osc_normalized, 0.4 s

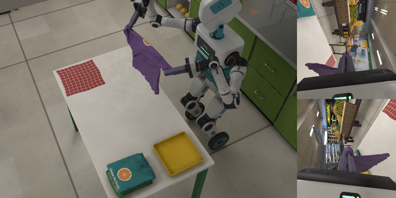R 586 -242 1324, 78 55 -30, -29 -11 -95, 5. L 593 231 1323, 86 -43 -28, 30 -1 95, 4. Base. Camera 1237 1257 2557, -29 -57 -77, -88 47 -1

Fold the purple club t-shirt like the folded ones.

[0.049, 0.020, -0.060, 0.035, -0.011, -0.074, 0.97, 0.055, 0.001, -0.055, -0.001, -0.013, 0.028, 1.00, 0.000, 0.000, 0.000]
